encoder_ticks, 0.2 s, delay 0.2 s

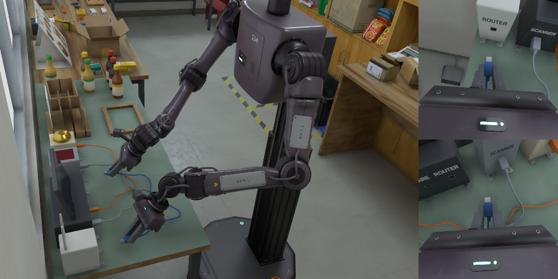R joints 28 13 -61 74 18 -67 -122, 588 -61 58, 59 -18 -79, -28 -96 1, 16. L joints 8 27 -23 86 -8 -49 -134, 593 260 58, 62 8 -78, 13 -99 0, 16. Torso joints 851. Base. Camera 757 1118 1032, -34 -75 -57, -93 36 9
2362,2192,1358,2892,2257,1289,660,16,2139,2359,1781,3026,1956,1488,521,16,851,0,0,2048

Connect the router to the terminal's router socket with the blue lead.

2401,2130,1416,2792,2094,1414,603,0,2226,2343,1807,2907,1843,1563,490,0,852,0,0,2048
